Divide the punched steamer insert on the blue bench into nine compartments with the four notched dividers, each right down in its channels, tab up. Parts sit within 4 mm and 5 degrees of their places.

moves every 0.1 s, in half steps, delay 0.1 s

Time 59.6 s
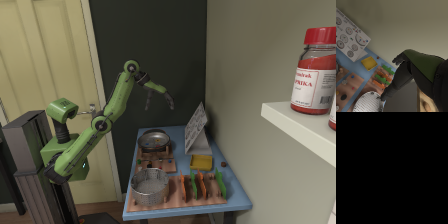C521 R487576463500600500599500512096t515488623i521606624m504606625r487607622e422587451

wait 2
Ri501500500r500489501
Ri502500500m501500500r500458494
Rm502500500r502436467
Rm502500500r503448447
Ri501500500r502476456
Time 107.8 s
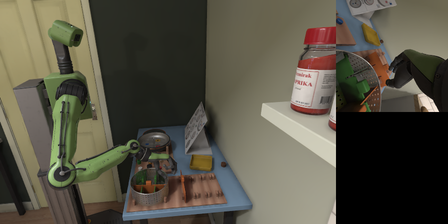C521 R496653438537588471588477542029t515525625i523569626m506569625r490540566e399617395

R552496516502532523500
R547496509504530522500
R546498505506526521500
R536502504506522518500
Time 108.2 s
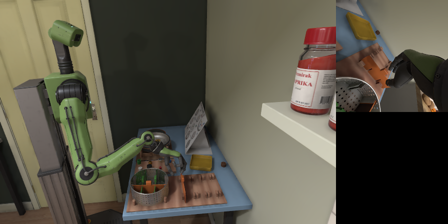C521 R506653442517593466597490520029t515525625i523569626m506569625r490540566e413628416

R524506505507516514500
R516506503506512508500
R508506499
R504502498502504501500
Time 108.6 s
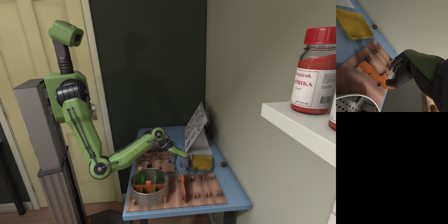C521 R511654443503595469600500507029t515525625i523569626m506569625r490540566e422629424

hold
R500500500500500500500
hold
hold
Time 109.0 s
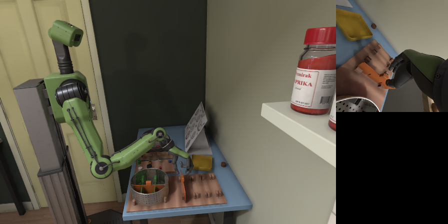C521 R511654443502595469600500506029t515525625i523569626m506569625r490540566e423629425

R500506500
R500514500
R498524499503500500500
R500528500
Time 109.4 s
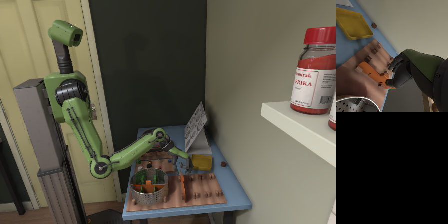C521 R511656443502595469600500506029t515525625i523569626m506569625r490540566e422629425

R500526500503500500500
R500522500
R500516500
R499510502
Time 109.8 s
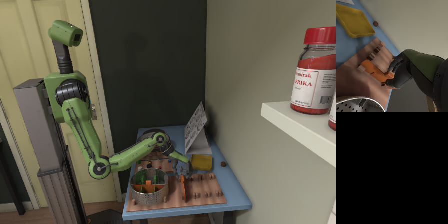C521 R511661442502596471600500506029t515525625i523569626m506569625r490540566e421630425

R499506502
hold
R500500500500500500500
hold
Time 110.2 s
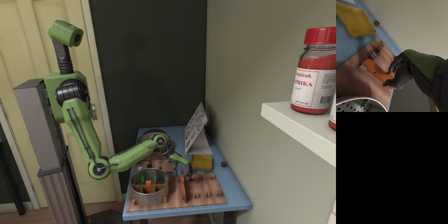C521 R511662443502596471600500506029t515525625i523569626m506569625r490540566e420630425

Rt500509500i498495500m498495500
Rt501513499i499491498m498491497
Rt501514498i499491497m498491496
Rt502515497i499491497m499491496
Rt502515496i499492497m500492497
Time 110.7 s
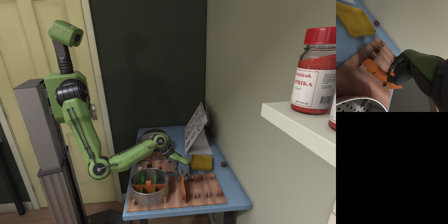C521 R511662443502596471600500506010t516536624i522561624m504561622r490540566e420630425

Rt501516496i499492497m500492497
Rt501518494i499491497m501492496
Rt501519493
hold
hold
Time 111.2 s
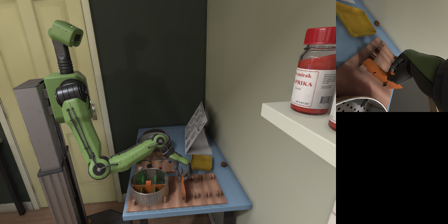C521 R511662443501596471600500506007t516538624i521560624m504560622r490540566e420630425

R500494500
R500482500e498482499
R501466498e498464499
R501456498e498454499
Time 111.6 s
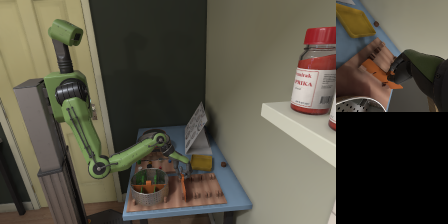C521 R511660443502596471600500506007t516538624i521560624m504560622r490540566e420629425

R500460500e498458499
R500472500e498470499
hold
hold
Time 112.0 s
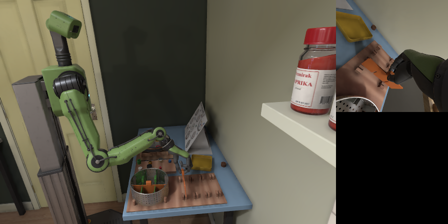C521 R511653443502596471600500506007t516538624i521560624m504559622r490540566e420621425

hold
hold
R499488502
R500476503498500499500
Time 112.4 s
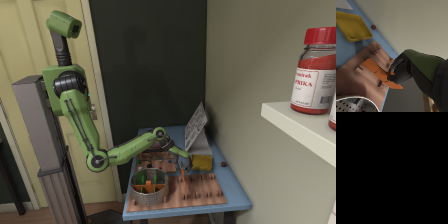C521 R511653443502596471600500506007t516538624i521560624m504559622r490540566e420620425

R502458504496498499500
R499444504494496500500
R489436506491488495500
R478440507488480487500
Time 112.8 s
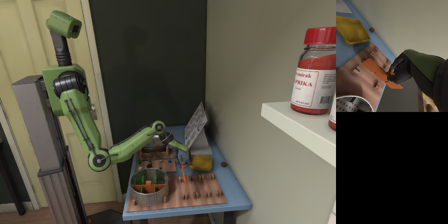C521 R511644443503595468600500508007t516538624i521560624m504559622r490540566e422620425

R459458507490474481500
R447474507494472476500
R436490503497470476500
R433500498498468477500
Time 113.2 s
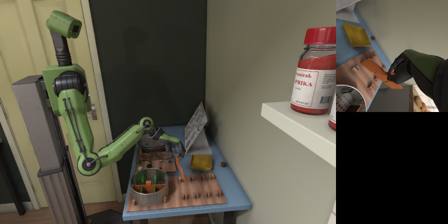C521 R503636444523591465595486527007t516538624i521560624m504559622r490540566e414619417

R434506493500468482500
R438504492500466487500
R446502493501464493500
R453502496500462497500
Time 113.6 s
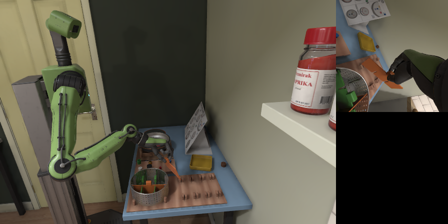C521 R491636443541587472584475548007t516538624i521560624m504559622r490540566e399608396

R459502499497462503500
R465500501496462507500
R472498505494464510500
R476498506492464512500
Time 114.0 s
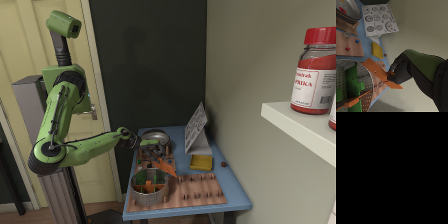C521 R483636444546587482569478570007t516538624i521560624m504559622r490540566e402583378

R481496510491466513500
R482496511490466515500
R483498517488466514500
R483498520488466514500
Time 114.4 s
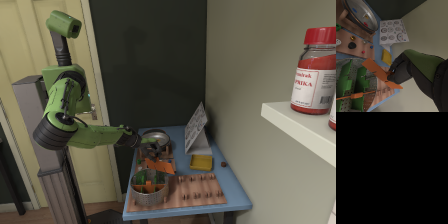C521 R479635446541590487551489585007t516538624i521560624m504559622r490540566e418559373

R482498521490466515500
R482500521490466515500
R482504518490466515500
R483508514491466513500
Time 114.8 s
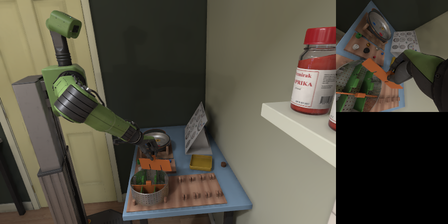C521 R475636450535593489529500596007t516538624i521560624m504559622r490540566e434542379

R482514506494468513500
R482518500495472512500
R483520496498476511500
R487518494501482508500
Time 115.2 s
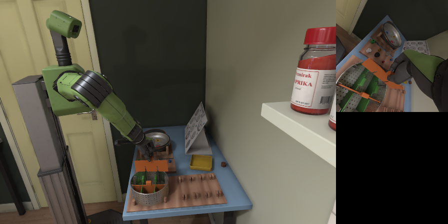C521 R471639451529595492507506600007t516538624i521560624m504559622r490540566e444534386

R494512492500488506500
R498508493500494503500
hold
hold
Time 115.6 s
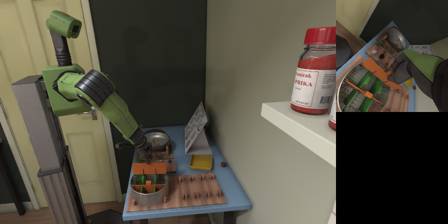C521 R469641450526597495499506600007t516538624i521560624m504559622r490540566e445534388

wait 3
R500504500
R500516500e497518497
R499534502e497534497
R499548502e497548497
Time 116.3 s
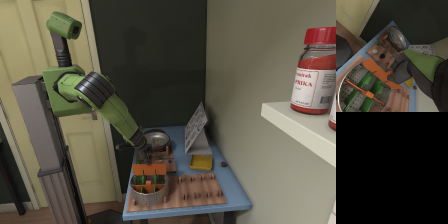C521 R469643450526596495499506600007t516538624i521560624m504559622r490540566e445535388

R502558501e497552497
R502558501e497552497
R502554504e497550497
R502552507e498548499
